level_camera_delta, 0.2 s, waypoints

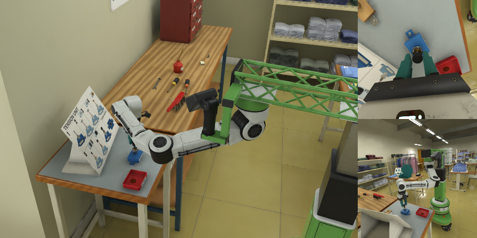R -194 1070 1428, 0 100 0, 80 0 -59, 31. Base. Camera 1171, 1 54 84, 100 -3 0

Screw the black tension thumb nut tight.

R500500500500443500482 B500500500
